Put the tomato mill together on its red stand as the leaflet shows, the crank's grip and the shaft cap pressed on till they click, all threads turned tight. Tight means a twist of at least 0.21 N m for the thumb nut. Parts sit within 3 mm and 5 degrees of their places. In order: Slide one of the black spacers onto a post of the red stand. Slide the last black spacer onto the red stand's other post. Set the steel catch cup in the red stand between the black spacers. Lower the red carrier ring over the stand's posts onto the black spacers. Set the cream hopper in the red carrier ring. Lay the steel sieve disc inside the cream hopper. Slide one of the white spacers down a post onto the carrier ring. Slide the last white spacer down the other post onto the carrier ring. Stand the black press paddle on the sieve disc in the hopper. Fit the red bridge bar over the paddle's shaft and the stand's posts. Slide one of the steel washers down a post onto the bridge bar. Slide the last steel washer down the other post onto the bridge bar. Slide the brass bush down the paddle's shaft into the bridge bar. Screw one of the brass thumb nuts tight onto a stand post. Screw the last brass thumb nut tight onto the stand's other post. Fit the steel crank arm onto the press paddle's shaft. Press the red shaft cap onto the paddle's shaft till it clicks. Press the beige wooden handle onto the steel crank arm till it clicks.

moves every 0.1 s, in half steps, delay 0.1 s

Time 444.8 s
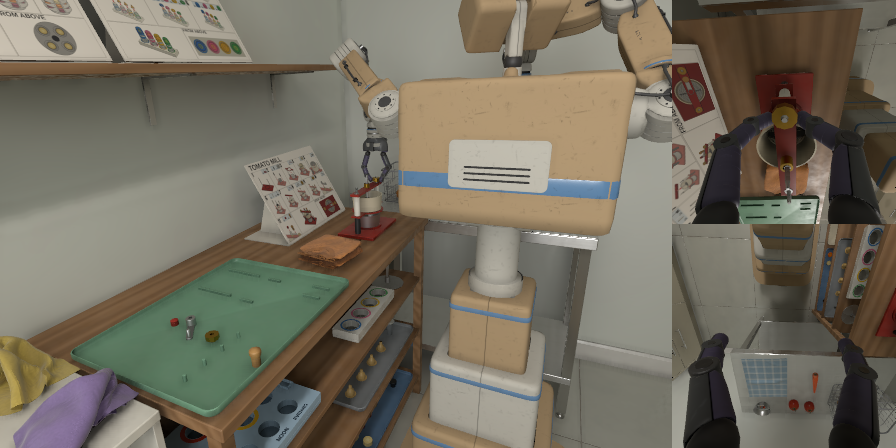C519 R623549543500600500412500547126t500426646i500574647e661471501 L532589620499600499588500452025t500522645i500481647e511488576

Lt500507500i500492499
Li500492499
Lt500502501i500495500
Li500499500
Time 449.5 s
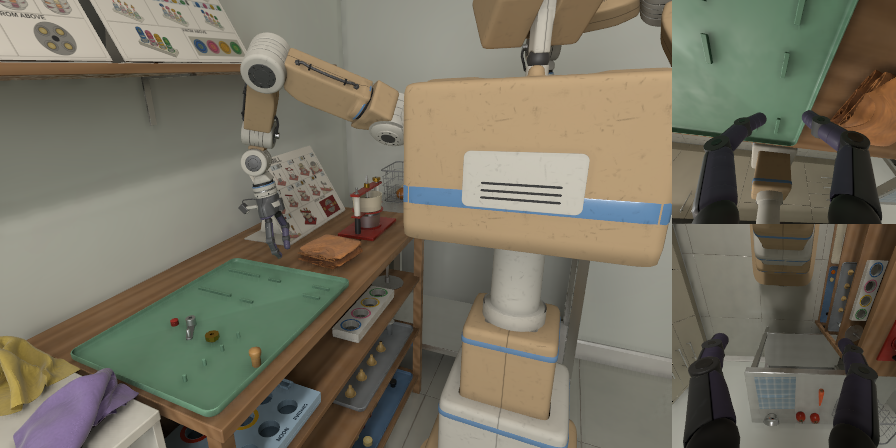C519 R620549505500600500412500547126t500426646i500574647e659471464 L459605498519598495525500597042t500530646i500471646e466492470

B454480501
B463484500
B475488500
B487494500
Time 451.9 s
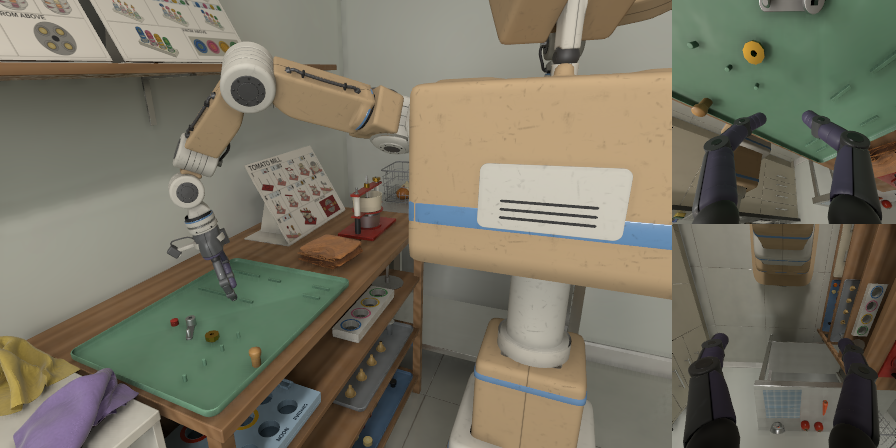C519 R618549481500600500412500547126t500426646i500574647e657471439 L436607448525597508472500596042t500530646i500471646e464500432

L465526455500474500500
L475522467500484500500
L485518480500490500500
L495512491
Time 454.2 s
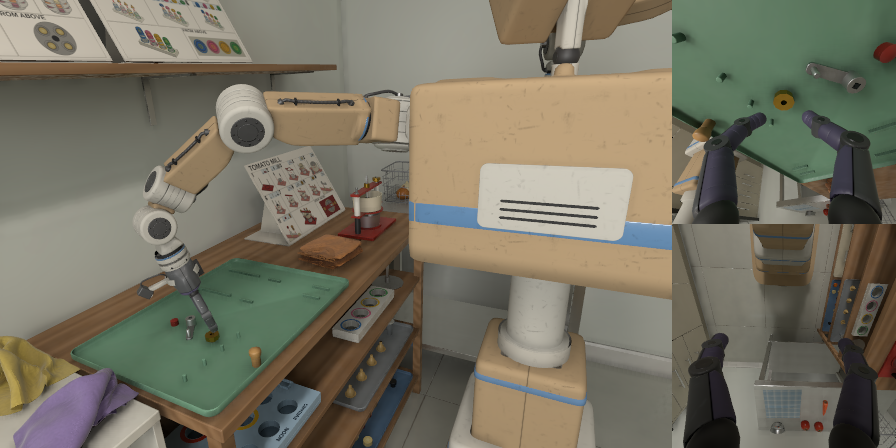C519 R618549481500600500412500547126t500426646i500574647e657471439 L427619437524596514449500586042t500530646i500471646e460516430

L500532500
L502522498
L504510497
hold
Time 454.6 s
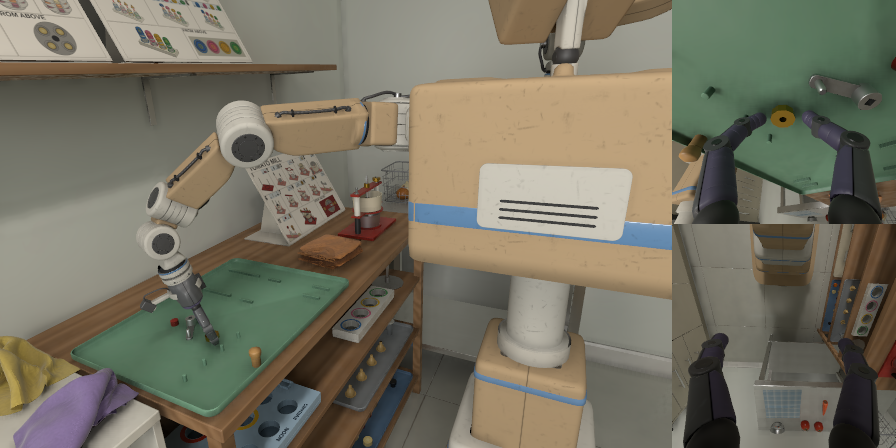C519 R618549481500600500412500547126t500426646i500574647e657471439 L427626437524596514450500587042t500530646i500471646e460523431

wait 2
Lt500495500i500504500
hold
Lt500495500i500504500
Lt500495500i500504500
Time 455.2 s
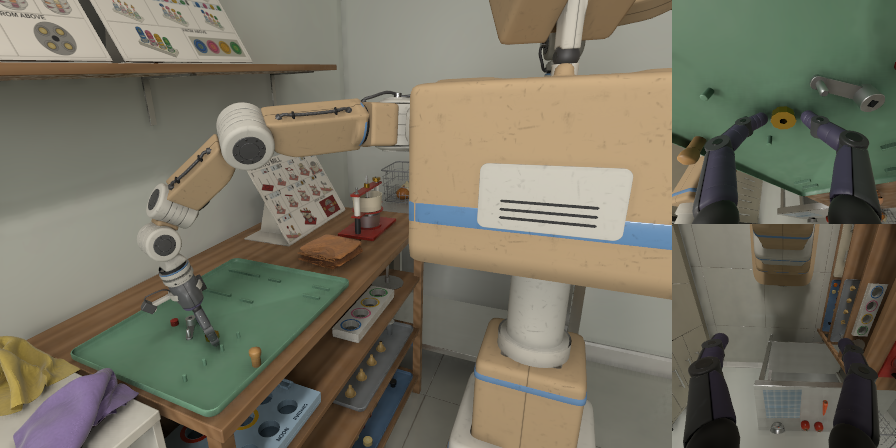C519 R618549481500600500412500547126t500426646i500574647e657471439 L427626437523596514450500587037t500527646i500474646e460523431

Lt500495500i500504500
Lt500495500i500504500
Lt500494500i500504500
Lt500494500i500504500
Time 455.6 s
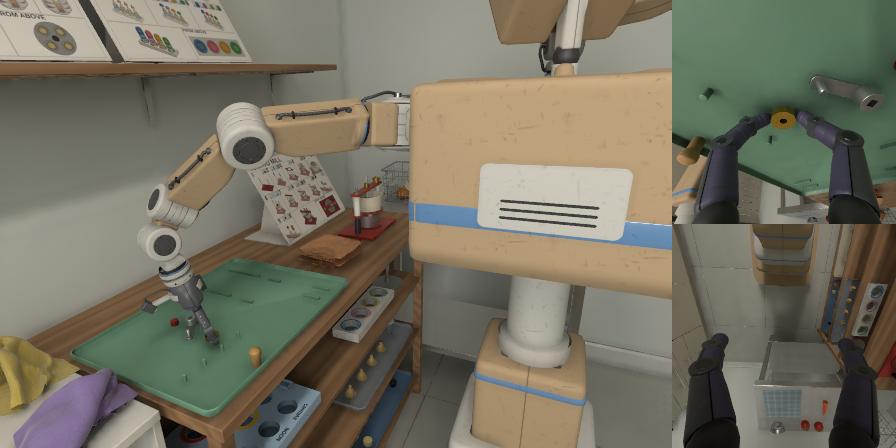C519 R618549481500600500412500547126t500426646i500574647e657471439 L427626438523596514450500587028t500523646i500478646e460523431

Lt500499500i500501500
Lt500494497i500509497
Lt500487495i500518493
Lt500483493i500524490
hold
Lt500484494
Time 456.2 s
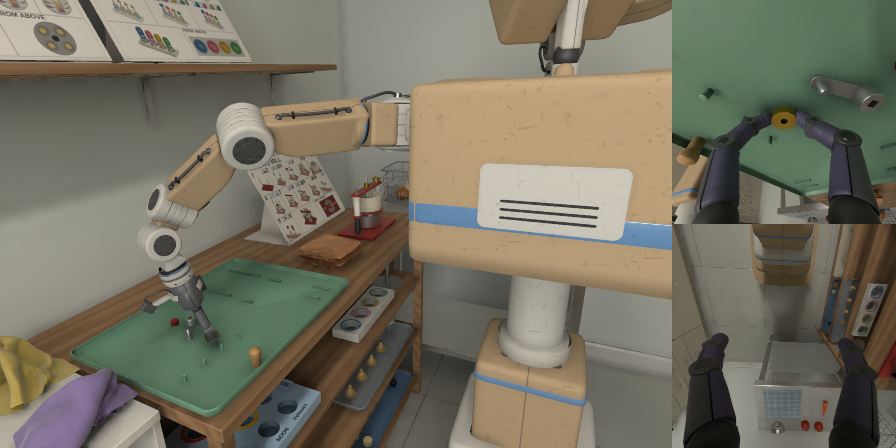C519 R618549481500600500412500547126t500426646i500574647e657471439 L427626437523596514450500587023t500520645i500481646e460523431

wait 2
L502496498
L502492500
L502484500t500487495i500519492
L503474504t500492498i500512496
L505466521t500493498i500510497
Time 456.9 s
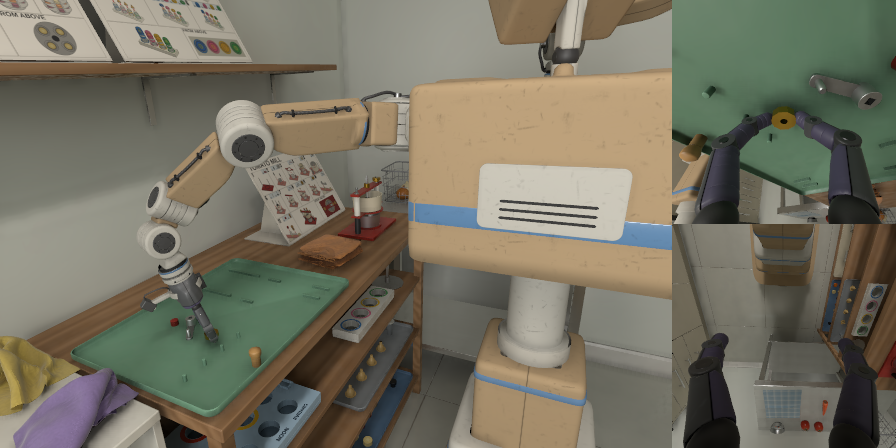C519 R618549481500600500412500547126t500426646i500574647e657471439 L427625438523596513450500587023t500520645i500480646e460522431

L506460540e499474508
L509456559500498500500e500472510
L511452573t500491497i500511496
L517448584502496498500t500492498i500510497
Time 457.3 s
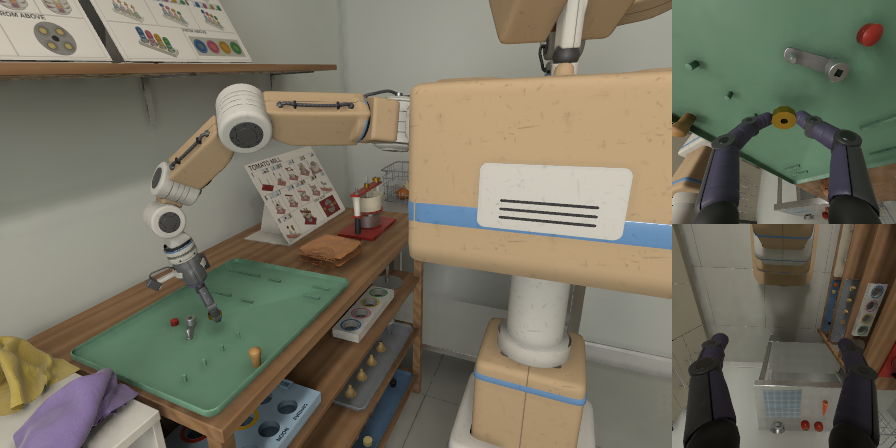C519 R618549481500600500412500547126t500426646i500574647e657471439 L428617447523596513449500586024t500521646i500480646e460516431

L520446592502494498500t500492497i500511496
L522450594502492500500t500490496i500514495
L525450595502492500500t500488496i500516494
L527450595502492498500t500487496i500519493
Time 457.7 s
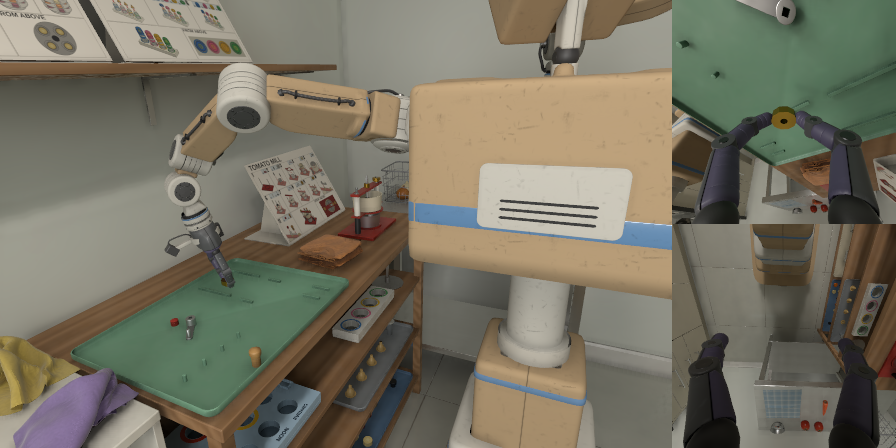C519 R618549481500600500412500547126t500426646i500574647e657471439 L432607467522596515445500584023t500520646i500480646e461507435

L529450597502490498500t500486495i500521492
L533454594500490498500t500484494i500523490
L535454596500490500500
L537456594502490500500e495498535
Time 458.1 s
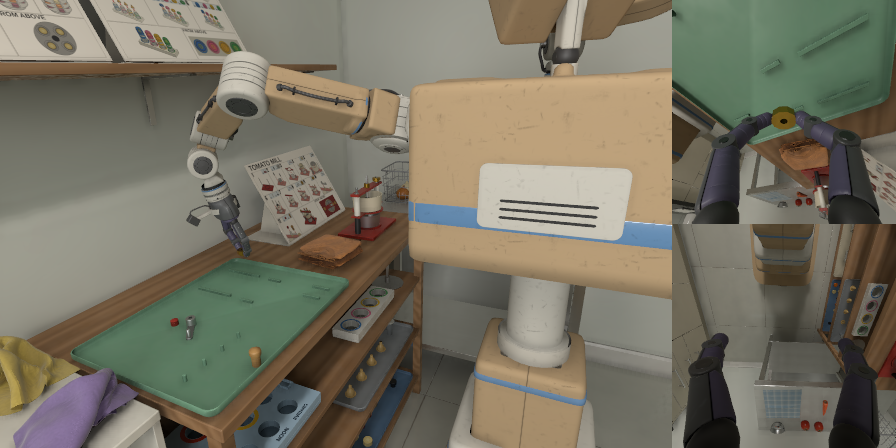C519 R618549481500600500412500547126t500426646i500574647e657471439 L438597488522596516440501580023t500520646i500480646e461502441

L541458593502492500500e494502537
L543458593502492500500
L544460592502490498500
L546462590502490498500
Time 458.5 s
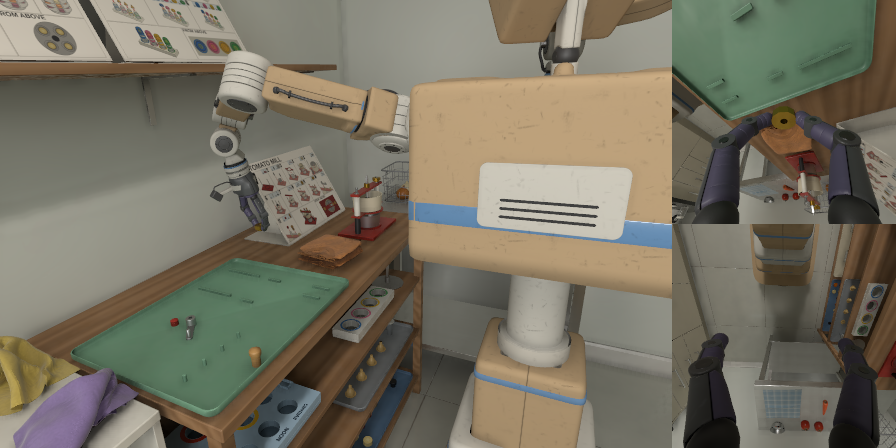C519 R618549481500600500412500547126t500426646i500574647e657471439 L446588508520596517435500576023t500520646i500481646e460501449

L550462591502490500500
L552464589500490500500
L556464589500490500500
L558466588502490500500
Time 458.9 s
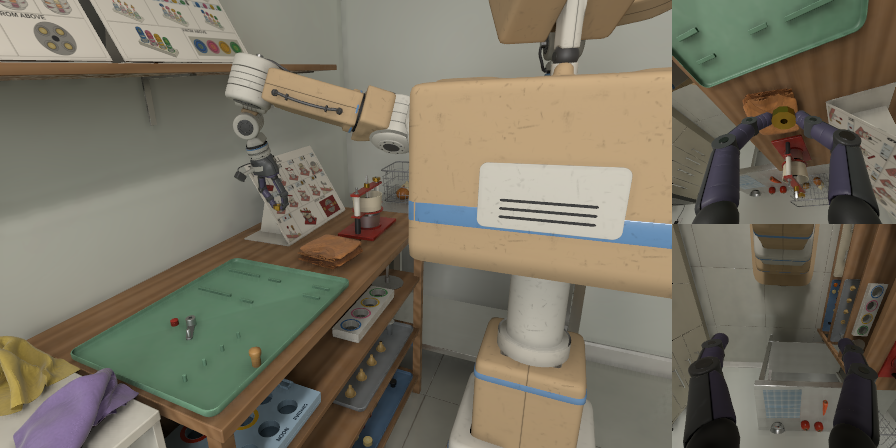C519 R618549481500600500412500547126t500426646i500574647e657471439 L457581527519596519429501571023t500520646i500481646e460501461

L560468588502492500500e515504573
L562472586502492500500e524494577
L568474585502490500500e530492578
L569476580502490500500e536486573
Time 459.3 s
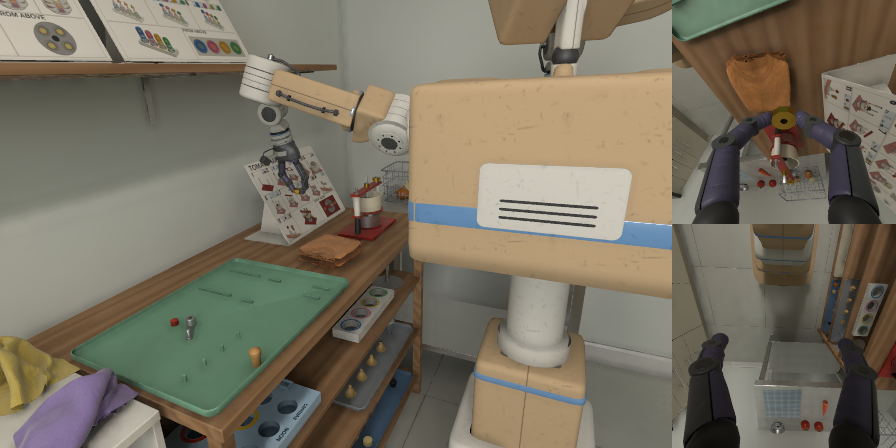C519 R618549481500600500412500547126t500426646i500574647e657471439 L470576546518596520425500566023t500520646i500481646e463500476

L573478580502490500500e544484578
L577482577502490500500e550484573
L578486575504492499500
L584488574504492499500
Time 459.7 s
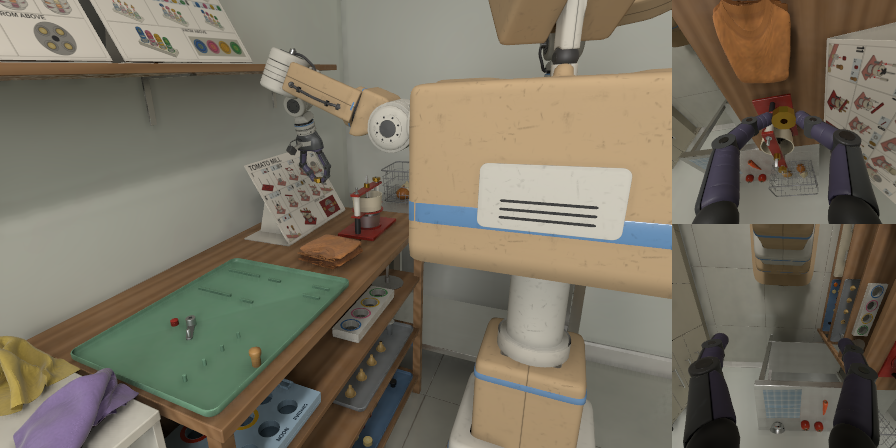C519 R618549481500600500412500547126t500426646i500574647e657471439 L485573564516596521420500560023t500520646i500481646e472497491

L586492570502494498500
L587502564502496498500
L581510556504496499500
L571518544
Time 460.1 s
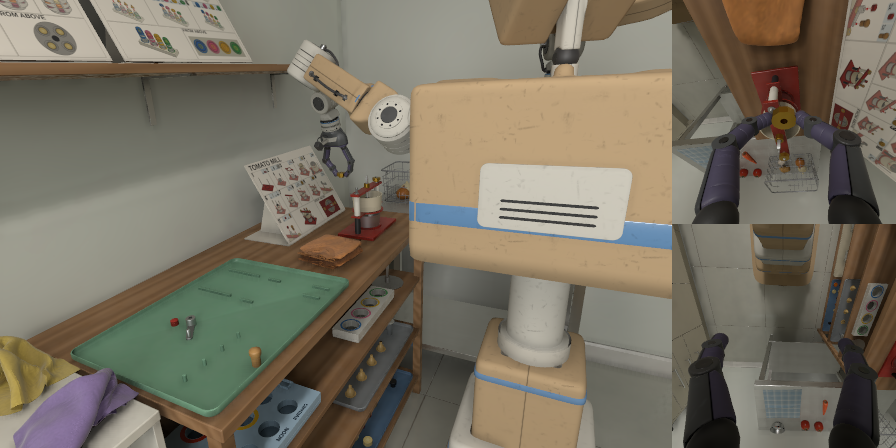C519 R618549481500600500412500547126t500426646i500574647e657471439 L503573578515596521417501556023t500520646i500481646e487494505

L557522532502498500500
L539524518
L524522509
L510512500504500499500
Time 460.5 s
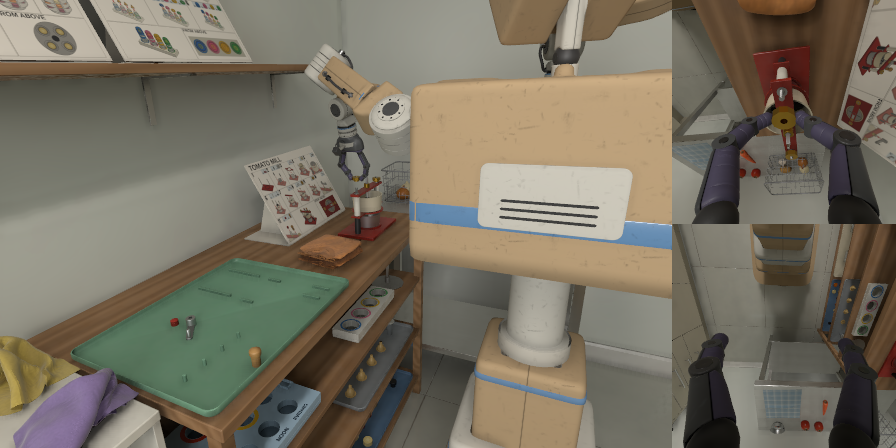C519 R618549481500600500412500547126t500426646i500574647e657471439 L513579585515596522416500554023t500520646i500481646e496496513

L504504497t500489496i500516494
Lt500493498i500510497
hold
Lt500493498
hold
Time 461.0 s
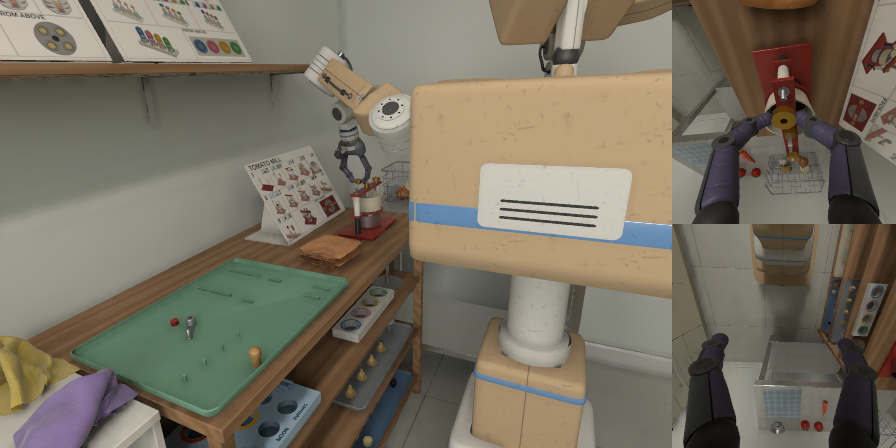C519 R618549481500600500412500547126t500426646i500574647e657471439 L514581585515596523416500554024t500520646i500480646e496497513

hold
hold
hold
L499496494
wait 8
L501496494
L499496492498500500500
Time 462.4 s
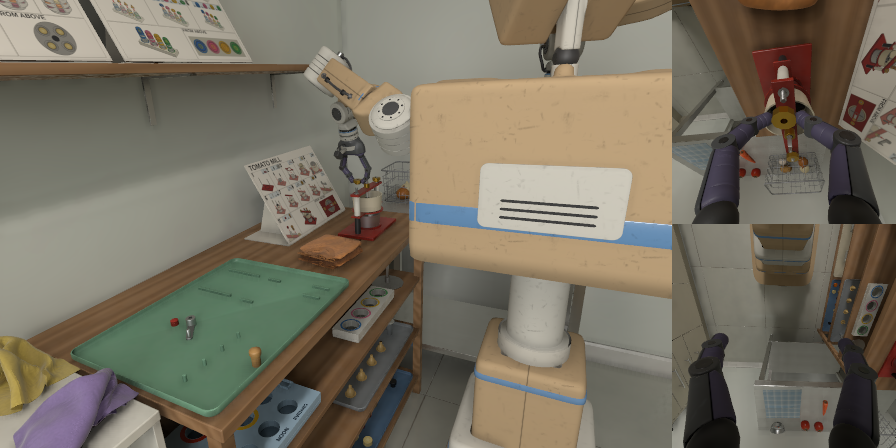C519 R618549481500600500412500547126t500426646i500574647e657471439 L514581585515596523416500554024t500520646i500480646e496497513

L496496488
L496498488
L496502488
L497506490498500500500
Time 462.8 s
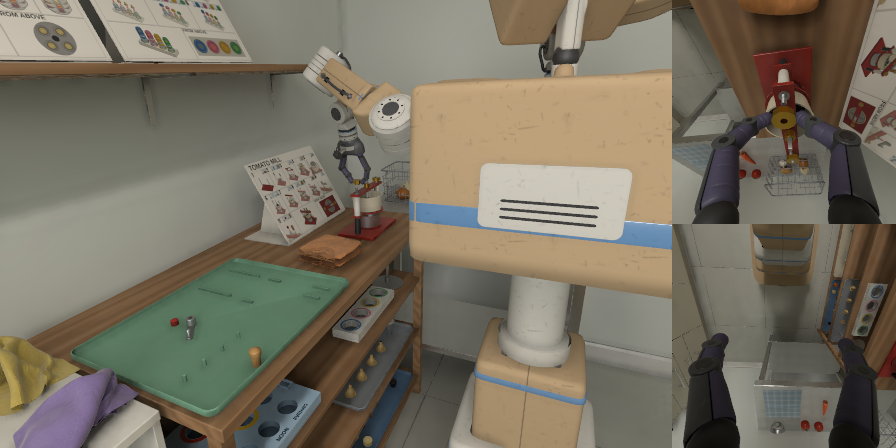C519 R618549481500600500412500547126t500426646i500574647e657471439 L513581584515596522416500554024t500520646i500480646e495497513

L499508492
L501510496
L501508496
L501504496
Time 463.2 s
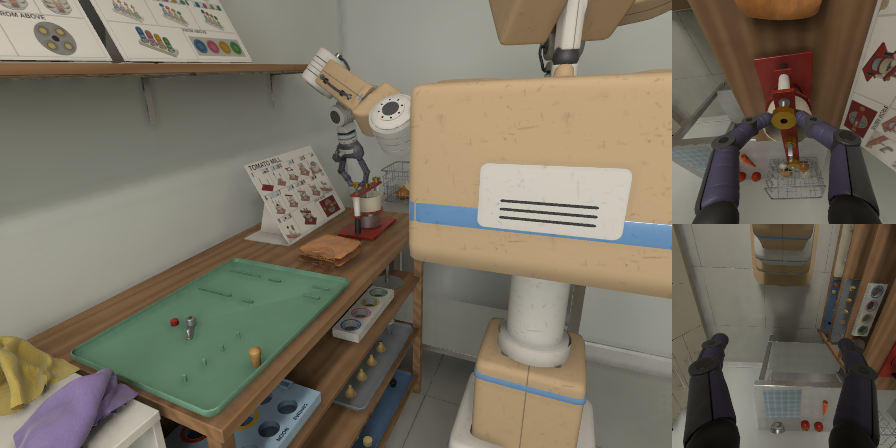C519 R618549481500600500412500547126t500426646i500574647e657471439 L513584583515597521416501554024t500520646i500480646e494498513

L501502496
hold
hold
L501496496
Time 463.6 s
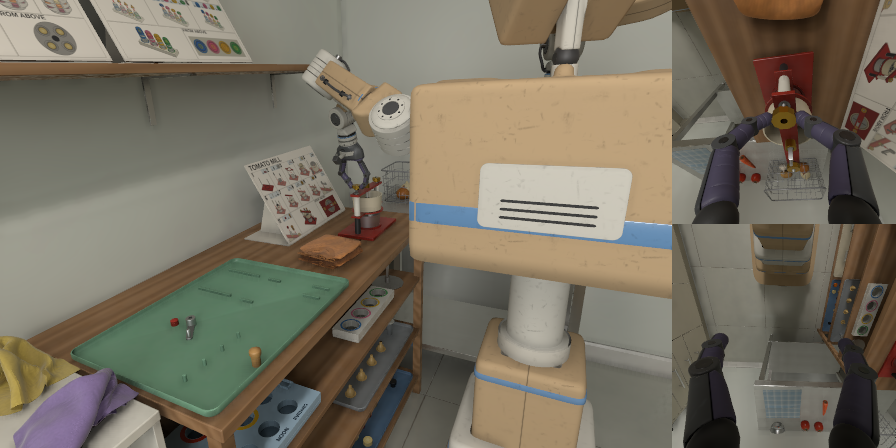C519 R618549481500600500412500547126t500426646i500574647e657471439 L513585583515597521416501554024t500520646i500480646e494499513

hold
hold
L501502496
L501506496
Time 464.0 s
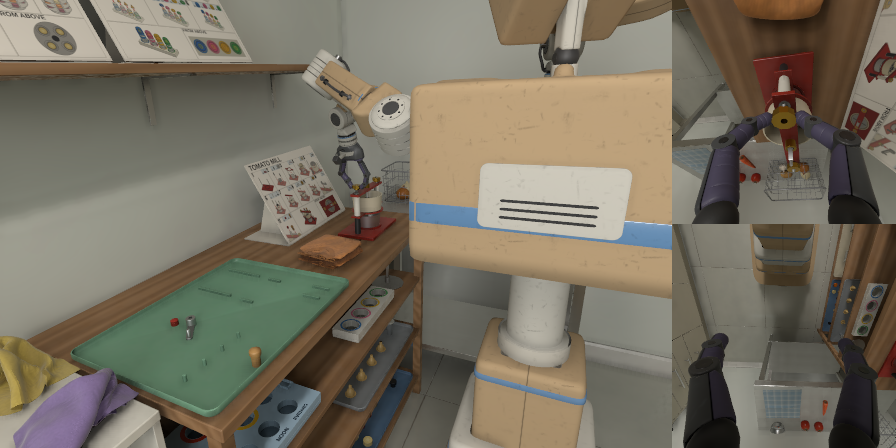C519 R618549481500600500412500547126t500426646i500574647e657471439 L513585583515597522416501554024t500520646i500480646e494499513

L499508496
L499506496
L501502496
L501498496
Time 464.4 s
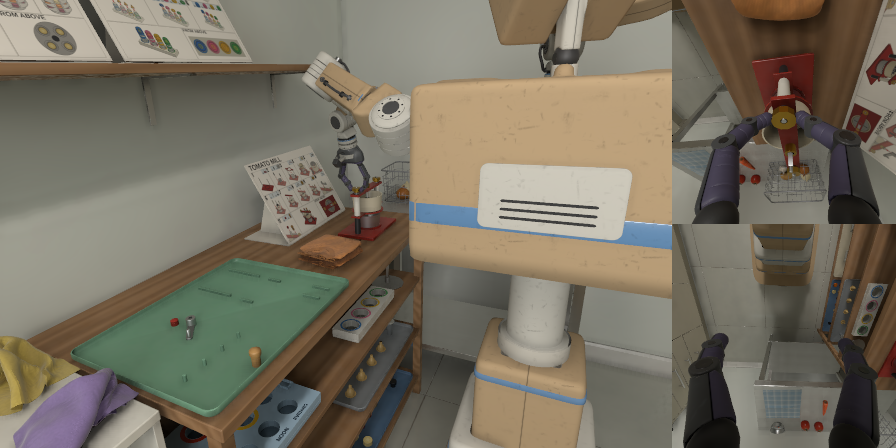C519 R618549481500600500412500547126t500426646i500574647e657471439 L513587583515597522416501554024t500520646i500480646e494500514

Lt500492497i500512496
Lt500490496i500514495
Lt500493498i500510497
L501498496500510502500t500493498
L501498496500518502500
L502498498500524500500t500491497i500513496
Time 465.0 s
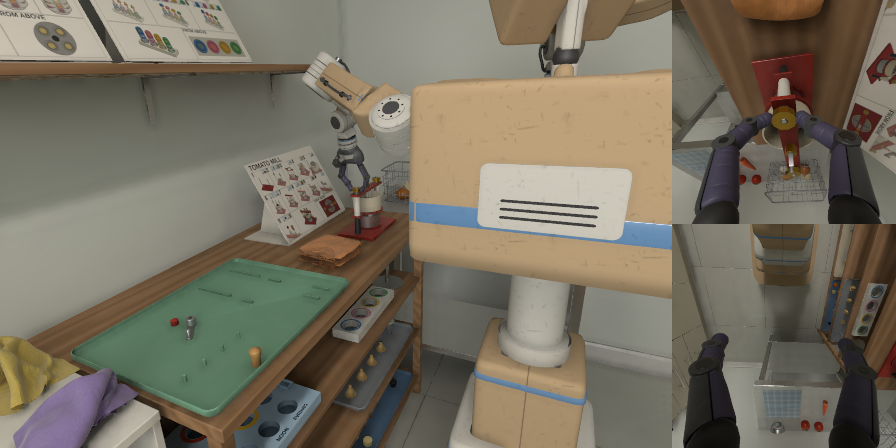C519 R618549481500600500412500547126t500426646i500574647e657471439 L513587583515597521417500556024t500521646i500480646e494500514

L502496498500524500500t500489496i500515495
L500496498500524500500t500487496i500517494
L501498496500524500500t500486495i500520493
L501496496502524500500t500491497i500513496
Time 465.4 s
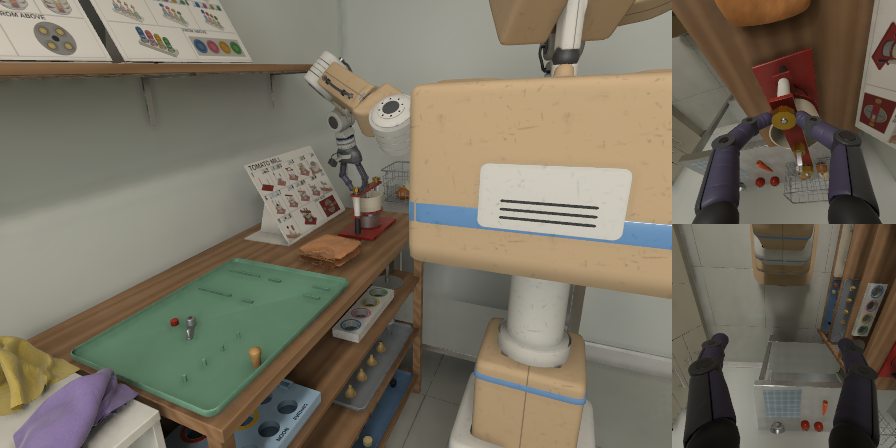C519 R618549481500600500412500547126t500426646i500574647e657471439 L512587583518597518428500569023t500520646i500480646e496500515

L501496496500524500500t500492497i500511496
L502496498500524500500t500490496i500513495
L502496498500524500500t500492498i500510497
L501496496502524500500
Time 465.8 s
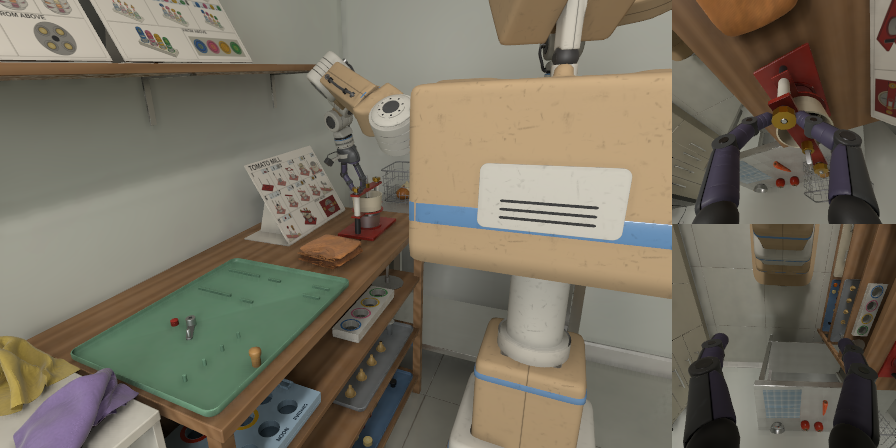C519 R618549481500600500412500547126t500426646i500574647e657471439 L512587583521597515441500581023t500520646i500480646e498500515

L501496496500522500500t500491497i500512496
L501496496500514500500t500492498i500510497
Lt500491497i500511496
Lt500492498i500510497
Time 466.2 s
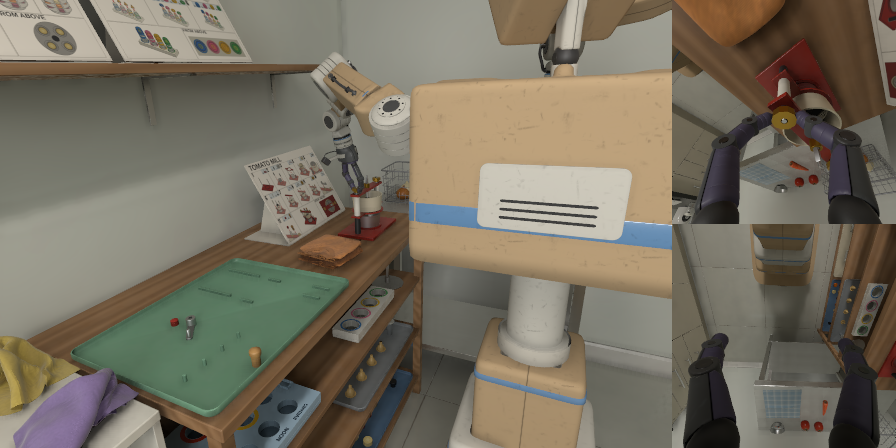C519 R618549481500600500412500547126t500426646i500574647e657471439 L512587583523597511454500589024t500521646i500480646e499500517

Lt500492497
Lt500494498i500507498
Lt500498499i500503499
Lt500501500i500499500
Lt500503500i500497500
Lt500505500i500495500
Lt500505500i500494500
Lt500503500i500496500
